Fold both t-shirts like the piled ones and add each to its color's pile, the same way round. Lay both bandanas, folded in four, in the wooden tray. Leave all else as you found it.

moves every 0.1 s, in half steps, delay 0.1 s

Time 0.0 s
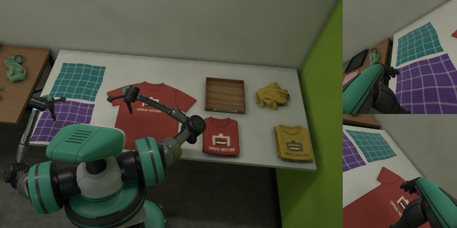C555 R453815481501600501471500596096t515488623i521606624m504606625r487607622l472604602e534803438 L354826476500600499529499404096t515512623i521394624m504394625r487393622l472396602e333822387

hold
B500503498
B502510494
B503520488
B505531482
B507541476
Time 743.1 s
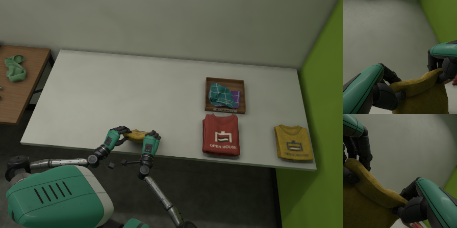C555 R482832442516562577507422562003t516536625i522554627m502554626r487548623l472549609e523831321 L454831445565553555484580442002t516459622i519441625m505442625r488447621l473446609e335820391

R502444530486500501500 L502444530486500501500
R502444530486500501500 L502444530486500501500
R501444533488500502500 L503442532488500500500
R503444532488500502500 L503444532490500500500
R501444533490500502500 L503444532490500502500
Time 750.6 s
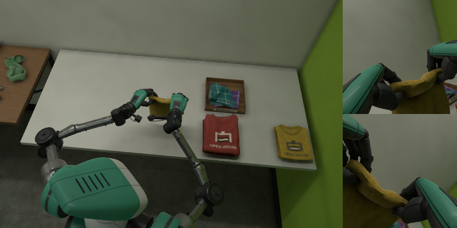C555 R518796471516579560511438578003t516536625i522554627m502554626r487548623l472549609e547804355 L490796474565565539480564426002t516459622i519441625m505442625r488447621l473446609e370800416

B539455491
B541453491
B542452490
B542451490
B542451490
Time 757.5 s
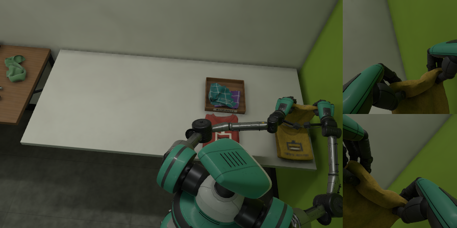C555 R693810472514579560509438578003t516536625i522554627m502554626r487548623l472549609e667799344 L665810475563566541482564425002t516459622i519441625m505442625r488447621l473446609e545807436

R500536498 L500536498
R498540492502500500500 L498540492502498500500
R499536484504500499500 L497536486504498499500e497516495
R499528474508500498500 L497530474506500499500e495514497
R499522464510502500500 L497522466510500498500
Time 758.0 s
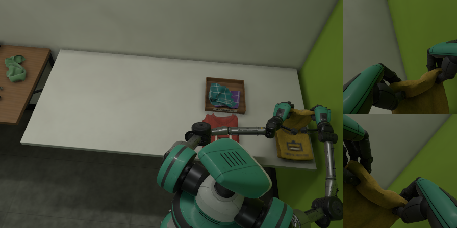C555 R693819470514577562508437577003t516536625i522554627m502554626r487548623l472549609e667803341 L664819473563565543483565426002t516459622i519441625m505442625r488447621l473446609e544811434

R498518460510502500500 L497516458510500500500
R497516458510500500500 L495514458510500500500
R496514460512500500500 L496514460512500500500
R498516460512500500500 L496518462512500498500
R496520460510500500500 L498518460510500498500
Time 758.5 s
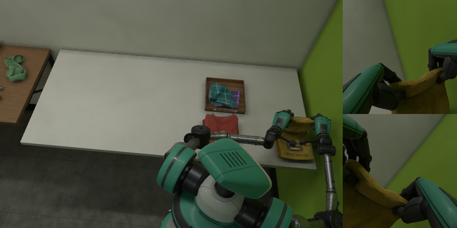C555 R692823460515571569508430570003t516536625i522554627m502554626r487548623l472549609e668809330 L663823463564560549483573433002t516459622i519441625m505442625r488447621l473446609e543815432

R498520462510500498500 L496518462510500500500
R497518466508500498500 L497518464508500500500
R498516470508500498500 L497514468508500498500e501506494
R497512476506500501500 L497512476506500499500
R499510484504500501500 L499508484
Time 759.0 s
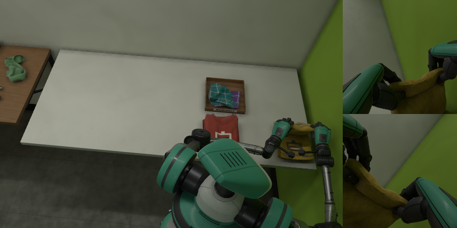C555 R691827452516565574507424565003t516536625i522554627m502554626r487548623l472549609e667815319 L663827454565555553484578439002t516459622i519441625m505442625r488447621l473446609e543819429

R498504492
hold
hold
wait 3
R500504492502500500500 L499504494502500500500
R501508485504500499500 L499508486506500499500
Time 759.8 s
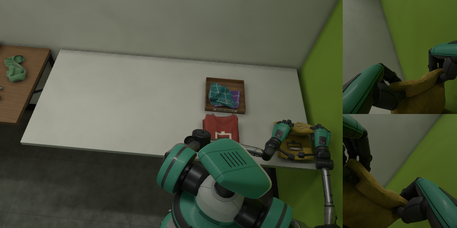C555 R691828450515564575508424564003t516536625i522554627m502554626r487548623l472549609e666816317 L663828453564555554484578440002t516459622i519441625m505442625r488447621l473446609e544820429

R499516478508500498500 L499516476508500498500m500512494
R498520472510500498500 L498518472510500500500
R498526470510500500500 L498522470510500500500
R500524469512500500500 L498524470510500500500
R500526471512500500500 L498526470512500498500
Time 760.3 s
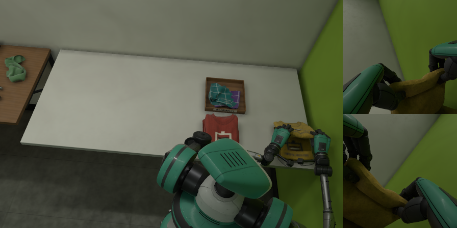C555 R690832445516559579507420559003t516536625i522554627m502554626r487548623l472549609e664819312 L662832448565550557484582445002t516459622i519441625m504442625r488447621l473446609e544822427

R500528471512500498500 L500526471512500498500
R500528471512502498500 L499528474512500500500
R499528474512502500500 L499528474512500500500
R497530476512500500500 L499528474512500500500
R499530476514500499500 L499530474512500500500e513506485
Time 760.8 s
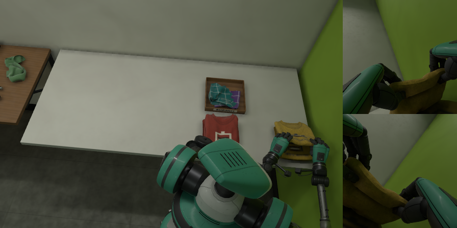C555 R690838438517550585506414550003t516537625i522554627m502554626r487548623l472549609e661822306 L662838441565544562485588454002t516458622i519441625m504442625r488447621l473446609e546825422

R501532475514500499500 L499532478512500500500
R499534478512500500500 L500530480512500498500
R500534480510500498500 L500532480512500498500
R498534482510500498500 L500532480512500500500
R501530484510500498500 L499530484510500500500e504520471
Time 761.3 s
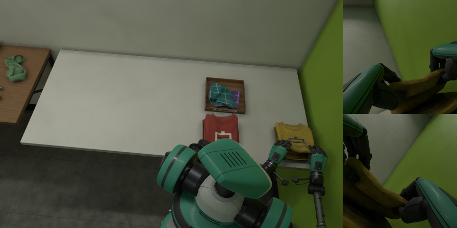C555 R690846432517541590505409540003t516537625i522555627m502554627r487548623l472549609e659825304 L662846435566536566486592464002t516458622i519440625m504442625r488447621l473446609e548828418

R500526488508500500500 L499526486508500500500e502520471
R500520490506500501500 L498520490e504514479
R499516494504500499500 L500514492504500499500e506506489
R499508496 L499508496
hold
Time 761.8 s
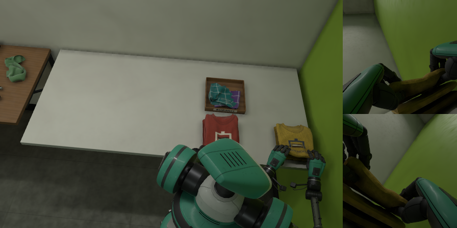C555 R690852429517535592505406534003t516537625i522555627m502554627r487548623l472549609e657827305 L662852432566531568487594470002t516458622i519440625m504442625r488447621l473446609e550831412

hold
hold
Rt504541478i496473487 Lt504468482
Rt502531485i498483492m502493495r500504500l499505501 Lt503478490i501516494m500507497r500498500l499496500
R500498500t500507496i499502499m502506498r500510500l498513501 L500498500t500500499i502502498m500496499r500490501l500493500
Rt499489500i498508498m501511498r500517499l499521500 Lt499515502i501492500m500490500r500489500l499486500
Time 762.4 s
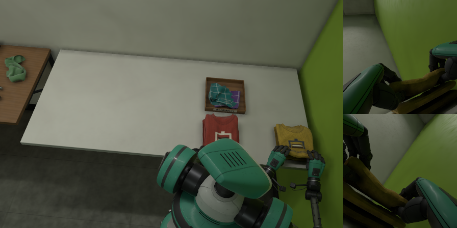C555 R690852429517535592505406534004t517537625i524555627m502556627r487551623l472552610e657828305 L662852432566531569487595470003t516459623i520440626m504442626r487445621l472444609e550831412

Rt498486500i497514499m501513499r501514499l501516499 Lt499518502i500490500m500489500r500489500l500488500
Rt498484500i498514498m501511500r501509499 Lt499518501i500490500r500491500l500491500
Rt498486500i499509499m501505500r500506500l501503499 Lt499516501i500496500m500497500l501495500
Rt499487500i500501500m501500500 Lt499514501i501500500
Rt499487501m500499500 Lt498513501i500501500m500501500
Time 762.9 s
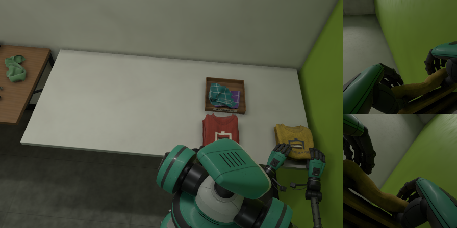C555 R690851429517534593504406534028t515528623i520572625m504571625r488569622l472571609e657827305 L662851432566531568487595470028t516473624i521429625m504430625r487430621l472429609e550831412

R502506500 L501506504i500501500
Rt499488502i500499500 L501504504t498511501
R500504500t499489502 L500502502
Lt498509501
R502504500 L500502500
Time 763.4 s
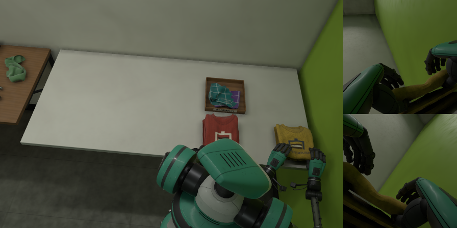C555 R690851429517534592504406534033t515522624i521570625m504570625r487570622l472571609e657827304 L662851432566531569487595470033t515479624i521430625m504431625r487430621l473428609e550831412

Rt499493501 Lt498506500
R500504502t499494501 L500502502t498504500
R500504502
Rt498495501 Lt498503500
Rt498496500 Lt498502500
Rt498497500 Lt498501500
Lt498500501
R500504500t498497500 L498502500t498500501
R498504492t499497500 L495500495t499500500
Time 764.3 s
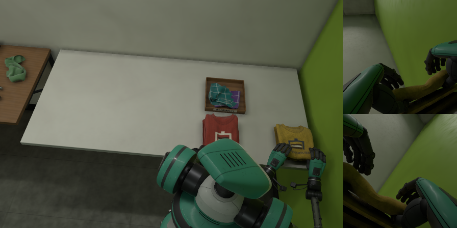C555 R690850429517534592505406534033t515522625i521570625m504570625r487570622l472571609e657827304 L662851432566531569487595470033t515479625i521431625m504431625r487430621l473428609e549831413

R499504484t499498500 L491500486t499500500
R496502472 L484500475
R493502465 L479500468t500500499
R490502461t500497501 L477498466t500501500e476522491
R490500461 L475496468t501500500e475522489
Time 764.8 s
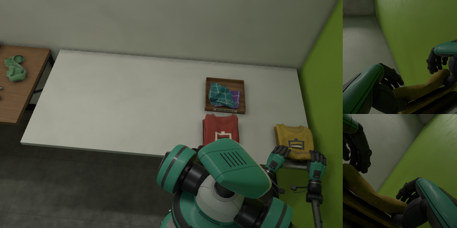C555 R689851424517535592505406534031t514524624i521570625m504570625r487570622l472571609e657826300 L659851428566531568487595470031t514477625i521431625m504431625r487430621l473428609e547833413

R488494464t501500500 L475494468t501499500e480516492
R485494466t501503500 L475494468e484510499
R486494470 L477496470
R486496474 L481494475
R490494482 L486494482
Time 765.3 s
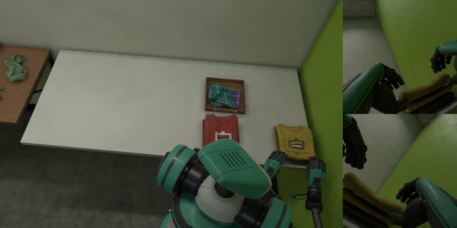C555 R686850415517535592505406535032t515523625i521570625m504570625r487570622l472571609e656822291 L653850419566531568486594470030t514476624i521431625m504431625r487430621l473428609e542837412

R491496488 L489496488
L494498493
hold
hold
hold
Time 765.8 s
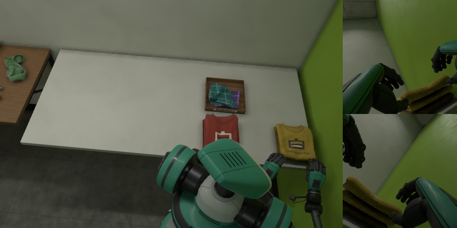C555 R684849413517535592505406534031t515524625i521570625m504570625r487570622l472571609e656820288 L650849417566531569487595470030t515476624i521431625m504431625r487430621l473428609e540838412

R496488501498500500500t500495499i500505500m500505500r500505500l500506500 L496480501496500503500
R492472502496498501500t500489499i500511500m500511500r500511500l501511500 L493458504493500506500
R489454506492496502500t500488500i500512500m500511500r500512500l501512500 L486434511488502509500
R488444509490496502500 L481420516484502512500e476486540
R486438513486496503500i500503500m500503500l500503500 L475410519482504512500e474482544
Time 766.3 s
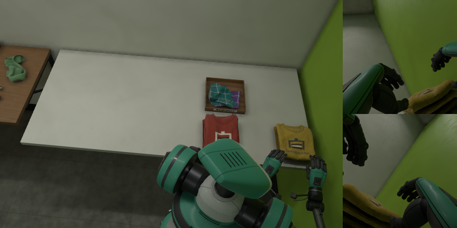C555 R683843414515538591505408538053t515513624i521581625m504581625r487581622l473583609e657817287 L649840418565538566482592464030t515476624i521431625m504431625r487430621l473428609e537837415

R485440515485496505500 L470412523482504514500e472480543
R482442520485496505500 L463418530485506515500
R478448523482498504500 L457426538485508515500
R476454532480498504500 L448438546485510515500
R473460538480498504500 L444446553487510515500e441470549
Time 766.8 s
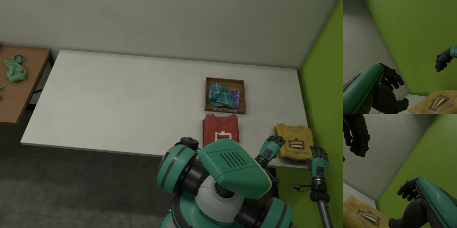C555 R678830418511552585507414551057t515511625i521582625m504582625r487583622l473585609e660811284 L640820425562556555468582453030t515476624i521431625m504431625r487430621l473428609e529832426

R472466543482498504500e426638558 L440456557490510512500e433464549
R474474542482498502500e429624578 L439462560492510512500e425462544
R478478543482498502500e458576582 L437468562492510512500e418460538
R480480543482500502500e483538575 L437472562494510511500e415456532
R482482541482500504500 L437476562494510509500e411450525
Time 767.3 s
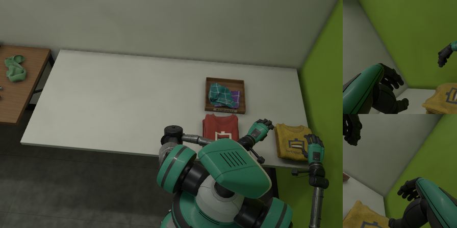C555 R672822429509565576508424564057t515511625i521582625m504582625r487583622l473585609e647835298 L624811439559567544455573450030t515476624i521431625m504431625r487430621l473428609e511823437

R483480538482500504500 L438478564494510509500e408446519
R486482531482500502500 L438482566494510511500e409442513
R489486525480500502500 L438484566495510513500e409440505
R493488516478500503500 L438488564495510513500e412436498
R498488509476500503500 L436488564495512513500
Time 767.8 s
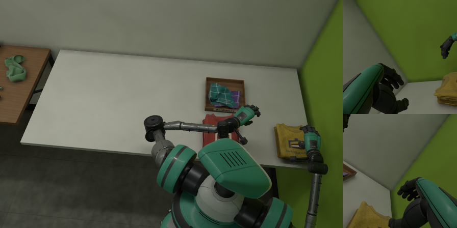C555 R669819437508577564510436576057t515511625i521582625m504582625r487583622l473585609e649836313 L608806456556575536443566451030t515476624i521431625m504431625r487430621l473428609e488810441

R503492505474500503500 L436492566495512513500
R507490503472500504500 L439492568497512513500
R510492500470500504500 L439496568497514515500
R514492497470500504500 L441494568497514515500
R518492496470500504500 L445494560497512513500
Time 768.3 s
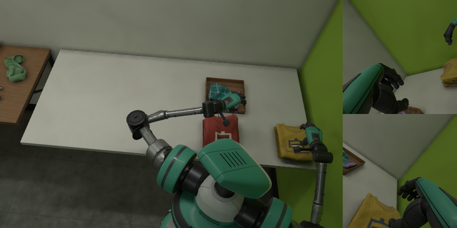C555 R671818437506590543512456589057t515511625i521582625m504582625r487583622l473585609e656829323 L592805472549583527430556456030t515476624i521431625m504431625r487430621l473428609e469794438

R517494494474500503500 L454496553498510511500
R513496495480500502500 L463498540500508508500
R509498494486500501500 L475498528499506506500
R504498497492500502500 L486498513
hold
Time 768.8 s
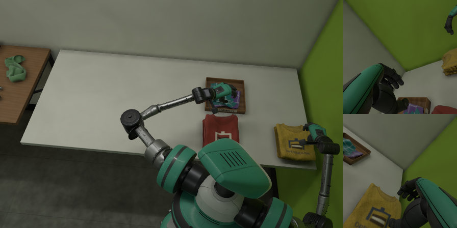C555 R674817435504597526513474596057t515511625i521582625m504582625r487583622l473585609e661822329 L582804483545586523423550461030t515476624i521431625m504431625r487430621l473428609e464788434

R500498500
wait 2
L500500500
B501500503
L500500500 B505500512
B510499525
B515499538
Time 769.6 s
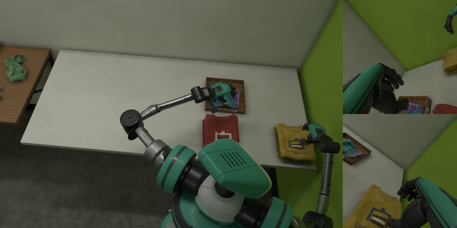C555 R673817437503597526512474596057t515511625i521582625m504582625r487583622l473585609e661822332 L581804484544587523423550460030t515476624i521431625m504431625r487430621l473428609e463788434

B519499551
B524500561
B527500570
B530500576
B531500580
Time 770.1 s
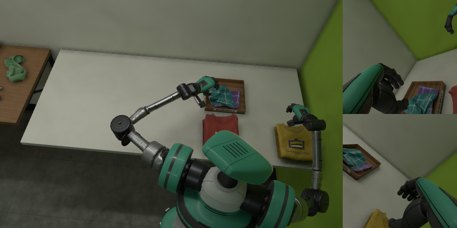C555 R658817467498597526495474596057t515511625i521582625m504582625r487583622l473585609e666822362 L559804496539587531432550446030t515476624i521431625m504431625r487430621l473428609e452788425

B531500581
B530500580
B529500576
B527500569
B523500560
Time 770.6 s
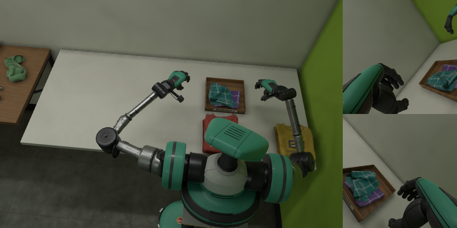C555 R625817506491597524468474591057t515511625i521582625m504582625r487583622l473585609e662822406 L522805506529587541450550429030t515476624i521431625m504431625r487430621l473428609e438788408

B519500549
B514499537
B509499523
hold
hold
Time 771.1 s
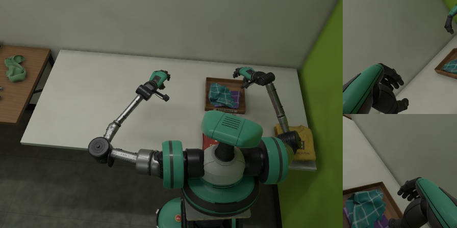C555 R602817524488597522454475585057t515511625i521582625m504582625r487583622l473585609e654822431 L499805508523587545462550422030t515476624i521431625m504431625r487430621l473428609e433788397

hold
hold
hold
R498502502
R490506512498496498500
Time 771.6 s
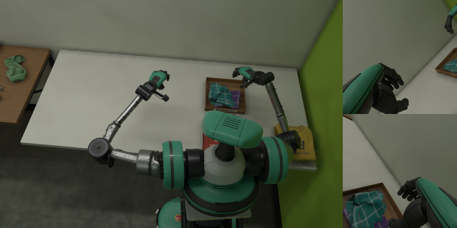C555 R602817524487597522454474585057t515511625i521582625m504582625r487583622l473585609e654822431 L499805507522587545462550422030t515476624i521431625m504431625r487430621l473428609e433788397

R477514527495492497500
R465528546491486494500
R455544556488482492500
R455556558488482490500
R458564554488482490500
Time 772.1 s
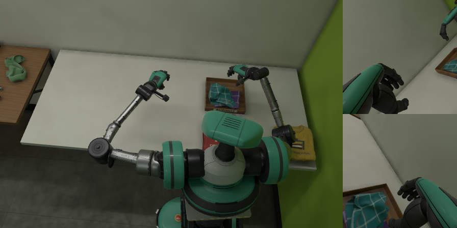C555 R596823532489598515446481582057t515511625i521582625m504582625r487583622l473585609e647819439 L499805507522587545462550422030t515476624i521431625m504431625r487430621l473428609e433788397

R465570546488482490500
R471576537490482490500
R479576527492484489500
R485570517492488491500
R492552510495492495500
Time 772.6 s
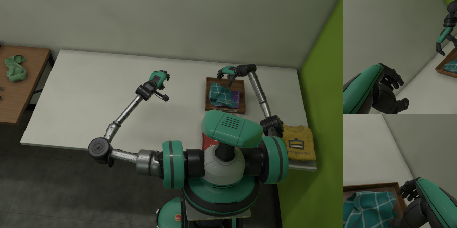C555 R588841542497600503433496574057t515511625i521582625m504582625r487583622l473585609e633814448 L499805507522587545462550422030t515476624i521431625m504431625r487430621l473428609e433788397

R497538505497494496500
R500518502
hold
R500500500
R500500500
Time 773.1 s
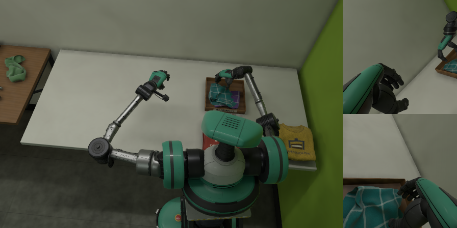C555 R588849544500600500429500571057t515511625i521582625m504582625r487583622l473585609e629813450 L499805507522587545462550422030t515476624i521431625m504431625r487430621l473428609e433788397

hold
R504504501
R509512502
R513522503
R513528505
R511532504
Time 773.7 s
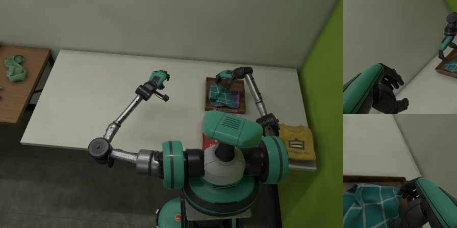C555 R589852545500600500429500571057t515511625i521582625m504582625r487583622l473585609e629813450 L499805507522587545462550422030t515476624i521431625m504431625r487430621l473428609e433788397

R507532503
R504532501
R502528502
R502522500
R500514500
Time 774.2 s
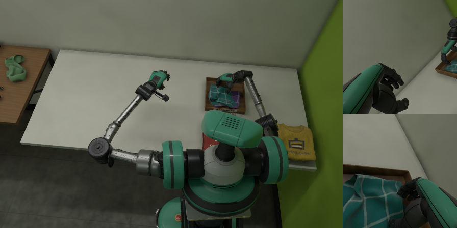C555 R591860545500600500429500571057t515511625i521582625m504582625r487583622l473585609e627814449 L499805507522587545462550422030t515476624i521431625m504431625r487430621l473428609e433788397

R500508500
hold
hold
hold
Rt500506500i500495500m500495500r500495500l500494500
hold
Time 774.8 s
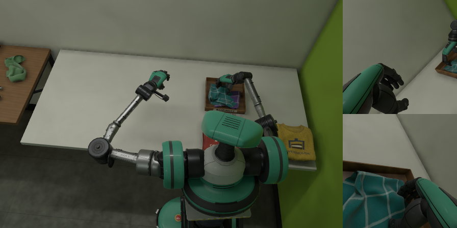C555 R591862545500600500429500571056t515511625i521582625m504582625r487583622l473585609e627815449 L499805507522587545462550422030t515476624i521431625m504431625r487430621l473428609e433788397

Ri500495500m500495500r500495500l500495500
Rt500504500i500495500m500495500r500494500l500495500
Rt500504500i500495500m500495500l500495500
Rt500504500i500495500m500495500r500494500l500495500
Rt500505500i500495500m500495500r500494500l500495500
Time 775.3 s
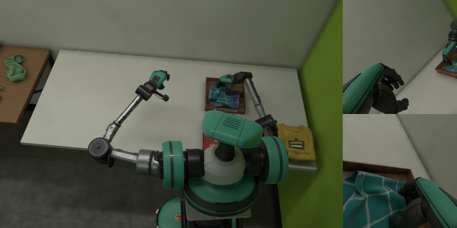C555 R591862545500600500429500571040t515518625i521573625m504573625r487574622l473575609e627815449 L499805507522587545462550422030t515476624i521431625m504431625r487430621l473428609e433788397

Rt500505500i500495500m500495500r500494500l500495500
Rt500505500i500495500m500495500r500494500l500495500
Rt500506500i500495500m500495500r500494500l500495500
Rt500506499i500495500m500495500r500494500l500495500
Rt500506499i500495500m500495500r500494500l500495500
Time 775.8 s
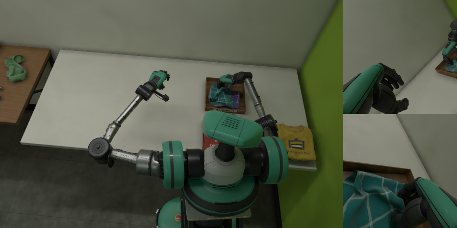C555 R591862545500600500429500571025t515525625i521566625m504565625r487564622l473567609e627815449 L499805507522587545462550422030t515476624i521431625m504431625r487430621l473428609e433788397

Rt500506500i500495500m500495500r500494500l500495500
Ri500495500m500495500r500494499l500495500
Rt500504500i500494500m500495500r500494499l500495500
Rt500506500i500494500m500495500r500494500l500495500
Rt500506500i500494500m500495500r500495500l500495500
